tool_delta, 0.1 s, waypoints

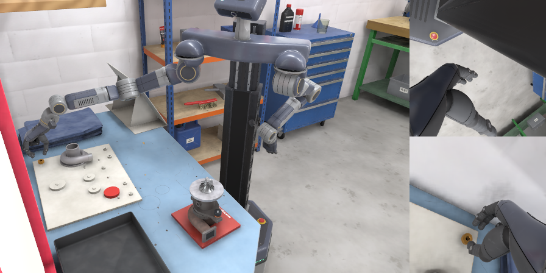R -690 803 1200, 0 100 0, -94 0 -35, 31, tips 16 25 124, 23 71 125, 7 71 125, -10 40 65, -21 39 59. L 393 860 1475, 65 14 74, 28 -96 -7, 96, tips 15 12 123, 21 -106 124, 4 -106 125, -13 -107 122, -28 -104 102. Base. Camera 869, 2 50 86, 100 -3 0

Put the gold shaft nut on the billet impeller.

R500500500500501500507t499495501i500502501m500503500r500501500l501500500 L500500500500499500500 B501501500
